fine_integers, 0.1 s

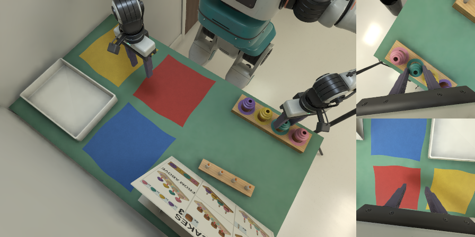R 476 -105 915, 0 0 -100, 0 -100 0, 64. L 286 412 840, 0 0 -100, 76 -65 0, 47. Base. Camera 749 289 1590, -28 -23 -93, -64 77 0
47624,-10498,91529,31373,-1,25,6384,28582,41212,83989,-28510,-13179,-12,4679,0,0,0

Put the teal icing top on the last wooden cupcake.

47635,-10472,91516,31369,1,18,6384,28636,41229,83980,-28515,-13180,-2,6179,-5,3,0
